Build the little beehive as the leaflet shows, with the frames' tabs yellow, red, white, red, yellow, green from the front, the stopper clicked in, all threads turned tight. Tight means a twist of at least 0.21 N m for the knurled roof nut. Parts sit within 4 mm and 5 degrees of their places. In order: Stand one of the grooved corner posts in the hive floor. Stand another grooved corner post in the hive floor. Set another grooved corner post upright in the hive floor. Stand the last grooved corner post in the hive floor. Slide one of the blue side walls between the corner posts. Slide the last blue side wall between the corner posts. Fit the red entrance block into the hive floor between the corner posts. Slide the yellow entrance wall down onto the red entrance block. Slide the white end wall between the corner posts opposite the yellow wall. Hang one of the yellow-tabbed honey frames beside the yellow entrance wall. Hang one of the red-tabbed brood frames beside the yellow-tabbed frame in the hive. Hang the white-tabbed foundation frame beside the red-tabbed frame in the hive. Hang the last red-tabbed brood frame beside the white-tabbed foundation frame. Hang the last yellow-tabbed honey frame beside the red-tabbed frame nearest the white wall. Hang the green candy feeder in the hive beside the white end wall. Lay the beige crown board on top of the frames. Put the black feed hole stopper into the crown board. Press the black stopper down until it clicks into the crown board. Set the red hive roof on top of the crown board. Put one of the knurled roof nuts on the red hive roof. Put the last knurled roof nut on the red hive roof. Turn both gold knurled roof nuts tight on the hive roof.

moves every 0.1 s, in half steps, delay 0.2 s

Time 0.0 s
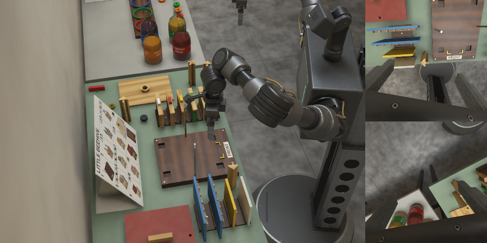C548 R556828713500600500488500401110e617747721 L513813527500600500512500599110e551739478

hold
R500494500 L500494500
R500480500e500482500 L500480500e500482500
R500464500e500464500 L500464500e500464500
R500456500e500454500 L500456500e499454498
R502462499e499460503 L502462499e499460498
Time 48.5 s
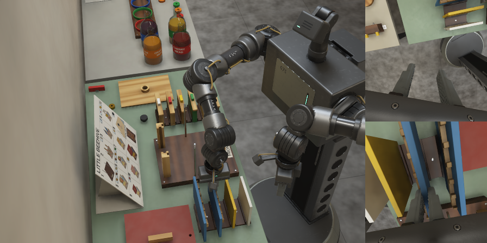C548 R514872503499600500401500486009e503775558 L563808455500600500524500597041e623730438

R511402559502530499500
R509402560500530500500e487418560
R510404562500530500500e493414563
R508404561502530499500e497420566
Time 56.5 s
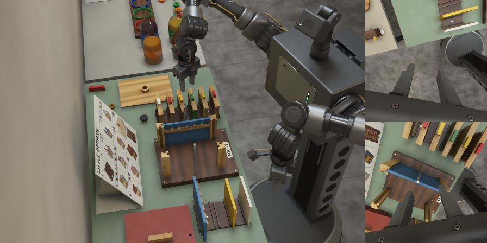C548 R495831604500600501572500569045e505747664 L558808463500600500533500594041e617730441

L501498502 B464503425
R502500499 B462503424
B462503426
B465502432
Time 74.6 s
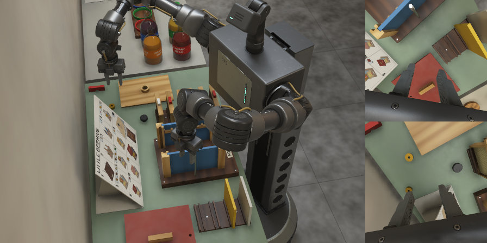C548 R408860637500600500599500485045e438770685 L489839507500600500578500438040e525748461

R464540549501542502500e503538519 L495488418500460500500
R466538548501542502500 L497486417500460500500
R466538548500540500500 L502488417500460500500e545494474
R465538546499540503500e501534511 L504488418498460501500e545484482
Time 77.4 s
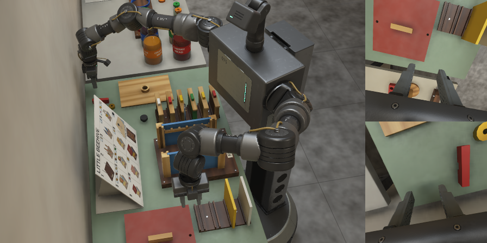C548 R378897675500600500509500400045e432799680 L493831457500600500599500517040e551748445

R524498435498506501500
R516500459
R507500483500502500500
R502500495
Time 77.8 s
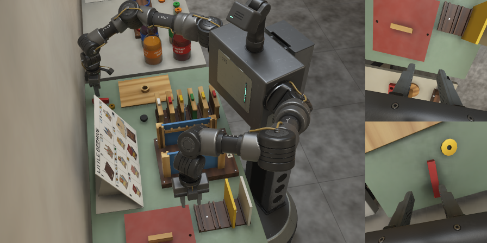C548 R382896662500600500506500400045e433798681 L493832457500600500599500517040e551748445

hold
hold
R504520489499500498500
R507538483
R506548486
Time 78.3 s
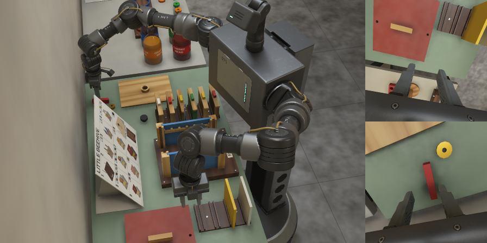C548 R383897661500600500505500400045e433799680 L493831457500600500599500517040e551748445

R501542493
R499530498e496510487
R500516500
hold
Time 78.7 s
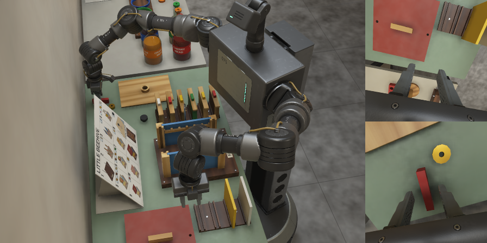C548 R383905658501600500505500400045e432803678 L493831457500600500599500517040e551748445

hold
R501500502498500501460
R501500502498500501460
R500500500500500500460
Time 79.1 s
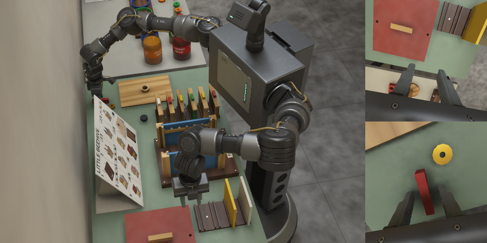C548 R383907658500600500505500400045e431803677 L493831457500600500599500517040e551748445

hold
hold
R500500500500500500465
hold
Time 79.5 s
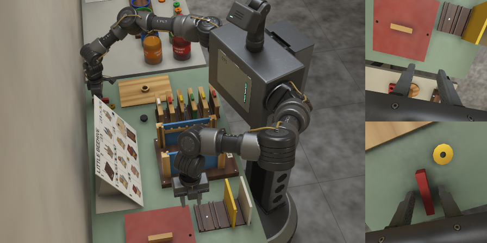C548 R383907658500600500505500400028e431803677 L493831457500600500599500517040e551748445

hold
hold
hold
R503478496
R506456490
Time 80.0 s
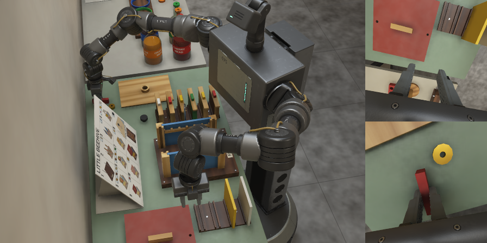C548 R383907658500600500505499400014e431803677 L493831457500600500599500517040e551748445

R515444466500498500500
R526446438500494500500
R532458420500492500500
R533470417500492500500
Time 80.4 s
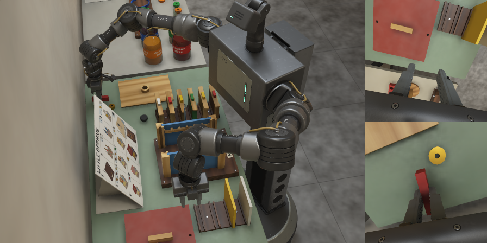C548 R385898654500600499506499400014e432798679 L493831458500600500599500517040e551748445

R529480432
R522486449499496498500e491488482
R513494476
hold
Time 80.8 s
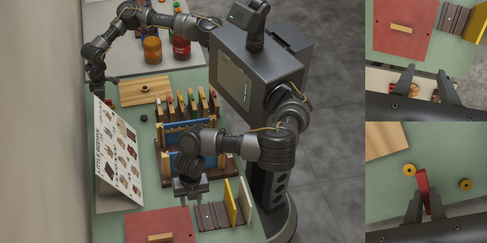C548 R392893639500600500511500401014e431796676 L493832457500600500599500517040e551748445

R500500500
hold
hold
hold
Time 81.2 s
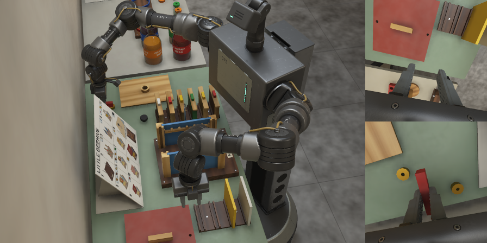C548 R392892637500600499512499401014e430796676 L493831457500600500599500517040e551748445

B497500499
B488500495
B474500488
B460501481
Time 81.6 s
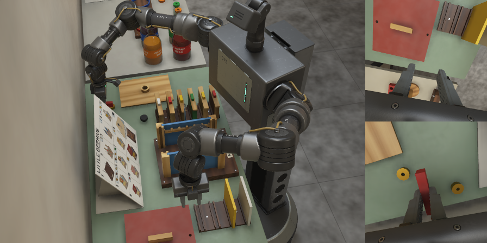C548 R394892637501600500511500401014e432795677 L493832458501600500599499517040e552748446

B449501476
R508496507 B441501474
R504498503 L504498503 B437502473
L499502498 B436502471
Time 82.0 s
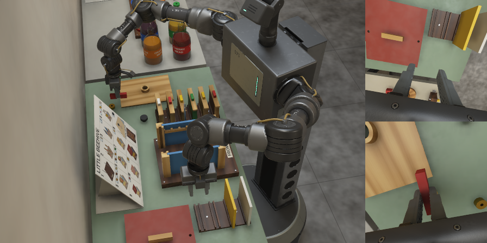C548 R411892655501600499506499400014e448796689 L502831470500600500599500512040e558748453

B438502473
B444501477
B452501479
B463501484
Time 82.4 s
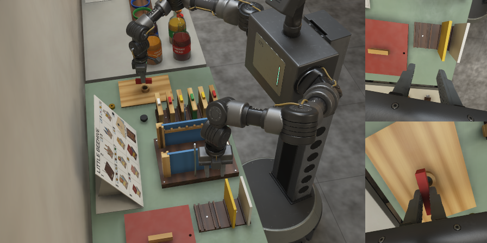C548 R444892682500600499497499400014e487796715 L517831490500600500600500503040e573748469

R496502495 L496504495 B476501490
hold
hold
hold
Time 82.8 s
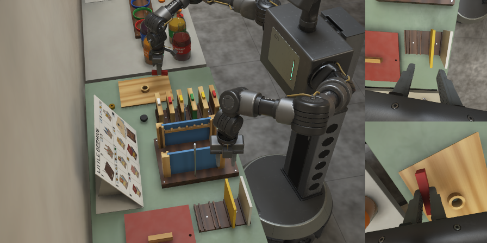C548 R457892691500600499494499400014e500796723 L524831497500600500600500499040e578748474

hold
hold
R506496499
R512490483500492500500
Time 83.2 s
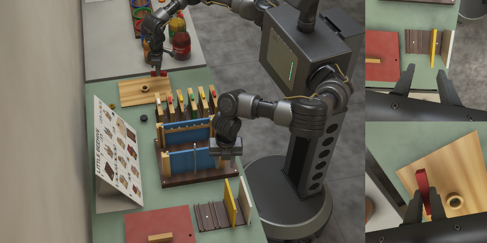C548 R455892690501600499494499400014e500796722 L523832496500600500600500500040e578748474

R519480462500482500500
R534468437500474500500
R544460423500468500500
R552454415500464500500
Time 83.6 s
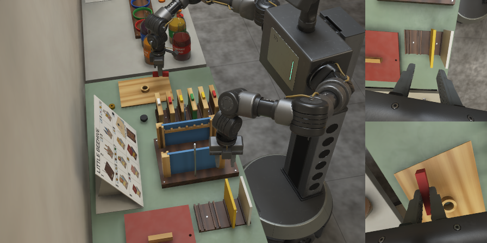C548 R460889683500600499505499400014e499794722 L523832496500600500600500500040e578748474

R552454415500462500500e480470468 Le500500500
R549456414500462500500e475454459
R549456414499462498500e474452446
R550454411499462498500e473448440
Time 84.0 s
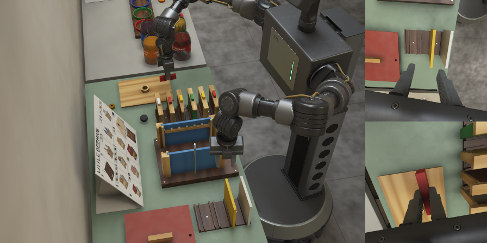C548 R469880668499600500528500404014e497790718 L523831496500600500600500500040e578748474

R553454412500462500500e474452433
R551454413500462500500
R551456413500462500500e478454424
R551458413499464498500e483446419
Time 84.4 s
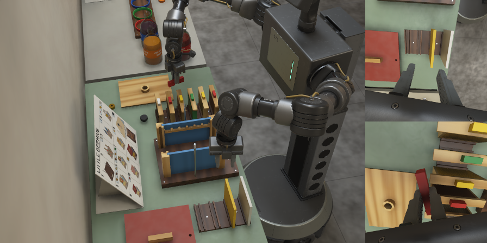C548 R481870648499600500556500417014e490778703 L523832496500600500600500500040e578747474

R551460413499462498500e486450413
R553468412502462499500
R552476410500462500500
R552490410500462500500
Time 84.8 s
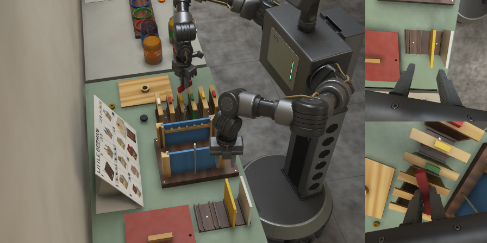C548 R491862630500600500576500435014e487768685 L523832496500600500600500500040e578747474

R553496412499462498500
R553498412500460500500e502490399
R552498410500460500500e507492396
R550500411500462500500e512494398
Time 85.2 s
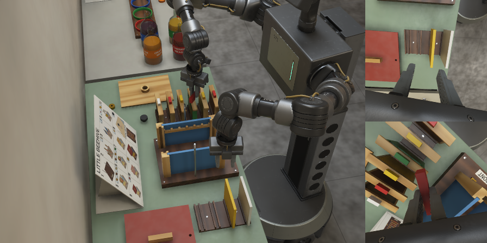C548 R502860611500600500591500458014e486767664 L523832496500600500600500500040e578748474

R552500410500462500500
R552500410500462500500
R552500410498462501500
R552500410498462501500
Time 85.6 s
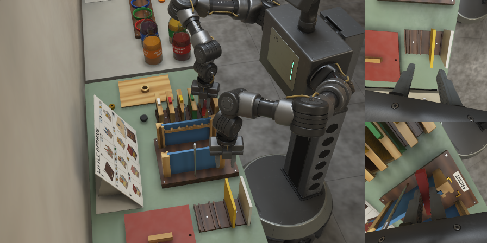C548 R511860595500600501598501481014e488766648 L523832496500600500600500500040e578748474

R551504413500462500500e537500411
R544524425500468500500e536514418
R533550444500474500500e527532433
R518578469
